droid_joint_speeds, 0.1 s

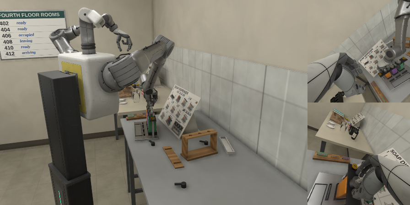R joints 111 3 -127 89 47 -32 119, 598 228 1011, -1 0 -100, 88 48 -1, 45, tips 14 20 134, 26 81 135, 7 81 135, -11 44 71. L joints 81 104 -51 113 118 -72 1, 532 418 1405, 0 0 -100, -82 57 0, 33, tips 14 -26 134, 25 -75 136, 7 -75 135, -11 -44 71. Torso joints 863. Base. Camera -466 -1059 1550, 62 73 -30, 75 -66 -3

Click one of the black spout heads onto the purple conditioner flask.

[-0.04, 0.39, 0.42, 0.28, 0.14, -0.31, -0.48, 0.44, 0.000, -0.015, 0.000, 0.000, 0.021, 0.000, 0.000, 0.020, 0.000, 0.000, 0.000, 0.000, 0.01, -0.02, 0.00, 0.00, -0.02, -0.01, 0.02, 0.68, 0.000, 0.000, 0.000, 0.000, 0.000, 0.000, 0.000, 0.000, 0.000, 0.000, 0.000, 0.000, 0.000, 0.000, 0.000, 0.00]
